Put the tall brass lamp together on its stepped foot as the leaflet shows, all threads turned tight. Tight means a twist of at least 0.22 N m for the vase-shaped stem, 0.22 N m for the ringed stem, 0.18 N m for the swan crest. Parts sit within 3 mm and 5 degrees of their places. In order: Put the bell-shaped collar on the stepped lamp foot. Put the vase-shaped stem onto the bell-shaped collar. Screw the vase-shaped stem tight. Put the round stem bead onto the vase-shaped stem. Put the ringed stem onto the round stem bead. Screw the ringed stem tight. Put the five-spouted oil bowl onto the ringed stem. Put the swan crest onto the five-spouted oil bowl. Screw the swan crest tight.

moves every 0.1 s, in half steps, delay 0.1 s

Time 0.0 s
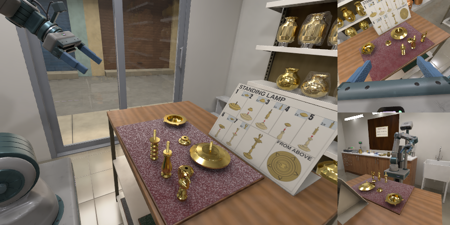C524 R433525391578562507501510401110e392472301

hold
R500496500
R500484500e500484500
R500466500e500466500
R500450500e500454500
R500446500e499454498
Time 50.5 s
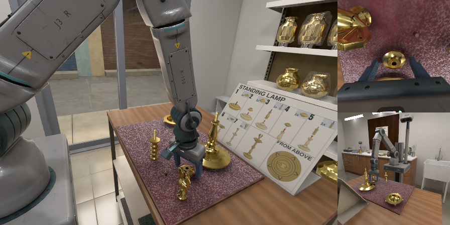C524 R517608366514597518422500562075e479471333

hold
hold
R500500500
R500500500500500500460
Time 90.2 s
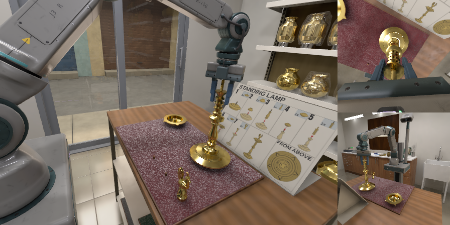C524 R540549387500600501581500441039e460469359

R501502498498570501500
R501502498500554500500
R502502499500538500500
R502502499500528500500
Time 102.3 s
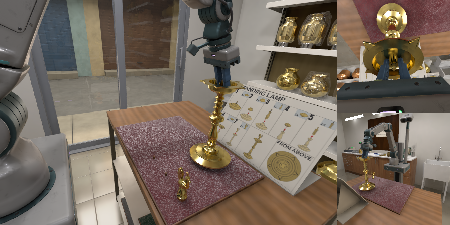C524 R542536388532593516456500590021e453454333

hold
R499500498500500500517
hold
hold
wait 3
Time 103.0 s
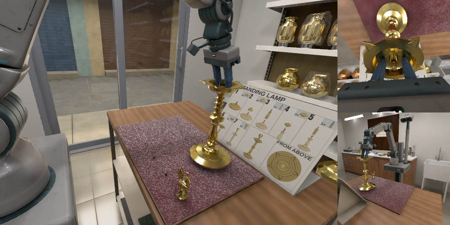C524 R542536388532593516456500590038e453454333

R500494500
R500476500
R493460490501494502500
R479452462497478505500
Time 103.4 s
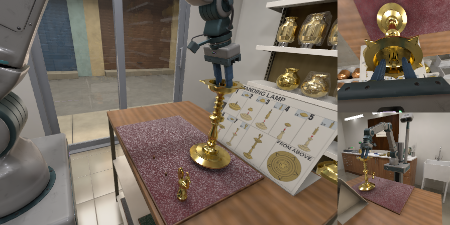C524 R542533388532593516456500590038e453454333

R463458432496462507500
R449470411494448508500
R440494403491438511500
R437522404489432512500
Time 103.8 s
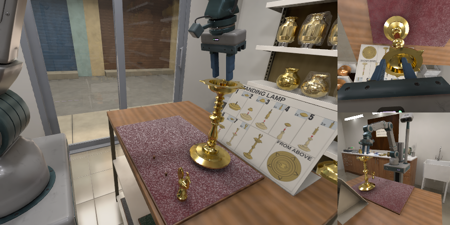C524 R534526374523595520433500574038e447449324

R436550410486428510500
R439576418484422509500
R441596428481416508522
R448610436481414506500
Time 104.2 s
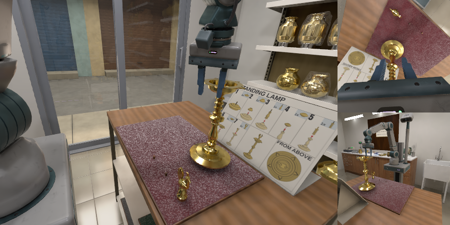C524 R522537356506598518405500532038e442447318

R454616443482416501500
R460620449481422499500
R467624458482428497500
R475628466486438496500
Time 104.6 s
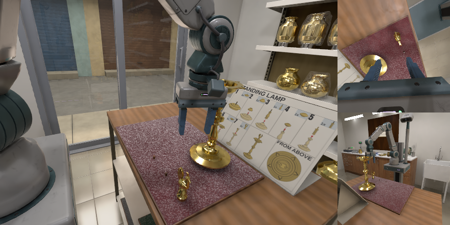C524 R513560345498600506403500476060e447449317

R481626472491452496500
R489618482495474497500
R494608493
R498596499
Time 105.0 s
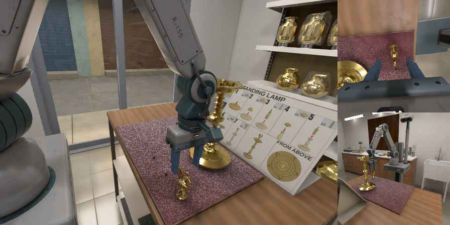C524 R510585340500600500414500450060e461455318

R500582500
R500564500
R500544500
R499522498
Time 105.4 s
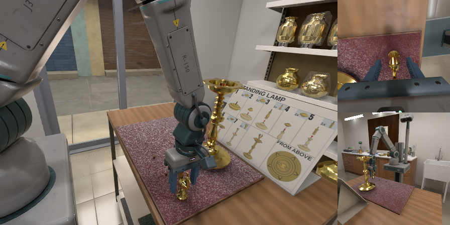C524 R510601340500600500413500450060e473463322

hold
hold
hold
R500500500500500500460
R500500500500500500460
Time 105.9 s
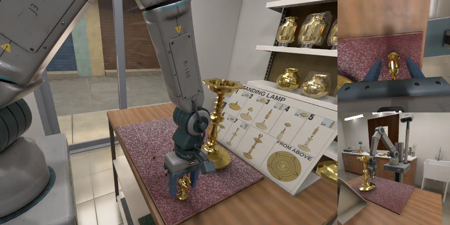C524 R510602340500600500413500450060e475465322

R500500500500500500460
R501500502500500500474
hold
hold
R500490500
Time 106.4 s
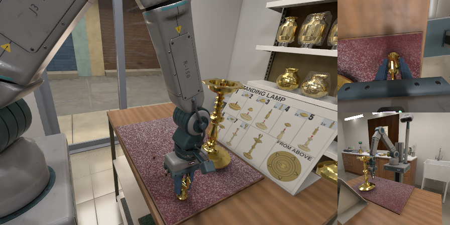C524 R510602340500600500413500450026e475465322

R500468500
R501440504500494500500
R503406516500476500500
R504386528500458500500
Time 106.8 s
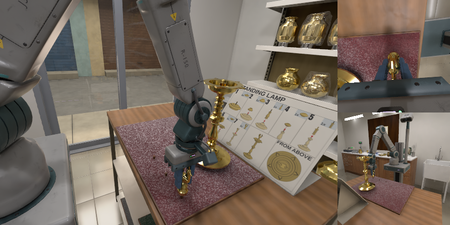C524 R510595341500600500415500447026e471462321

R505372538500442500500
R503370545500432500500
R503368547500424500500
R503368547500420500500
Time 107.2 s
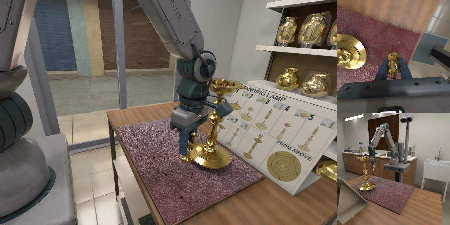C524 R511570348500600500443500418026e456453316

R507368546501418502500
R512370547501416502500
R519372551502416499500
R529376556502418499500
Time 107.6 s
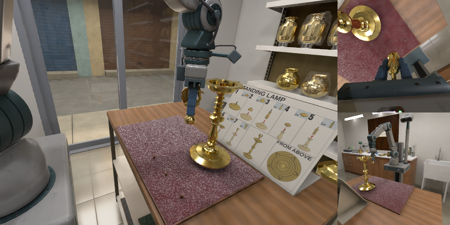C524 R512544357500600499497499400026e446448315

R543386562500422500500
R561402568500428500500
R576428574501436502500e598542513
R583448576501448502500e626564505
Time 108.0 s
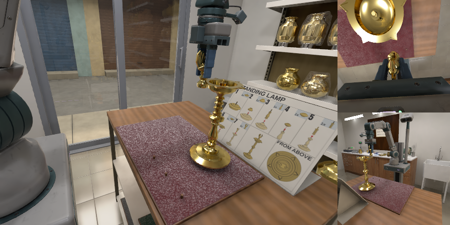C524 R522522370500600499547499412026e450450317

R586468575500470500500e625576520
R582482566501488498500e599574540
R559498554e564556548
R538508537e538538537
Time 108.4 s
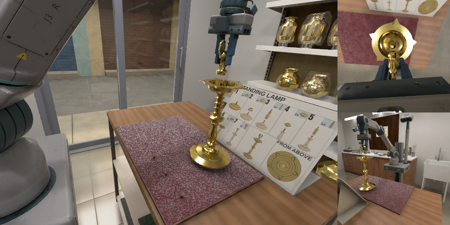C524 R538517384500600499563500423026e474464322

R519512515
R507512504
R500508500
hold
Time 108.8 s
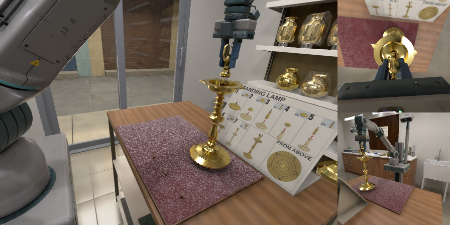C524 R541519388500600500563499423026e479469326

hold
hold
R498496499
R495498497
R493502496
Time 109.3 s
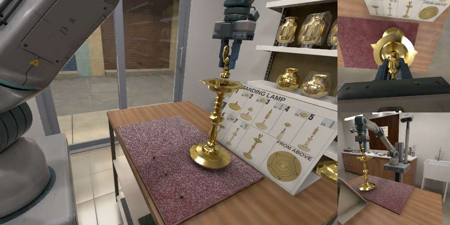C524 R541520387500600500563499423026e479469326

R490502495
R493502496
R497502497
R499506498
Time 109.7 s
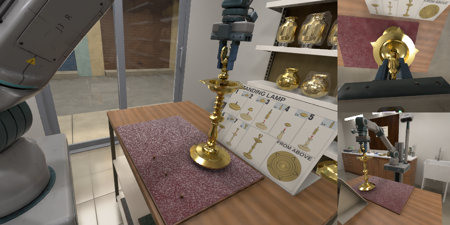C524 R540521387500600500563499423026e478468325

R499506498
R498506501
R498506501
R498506501
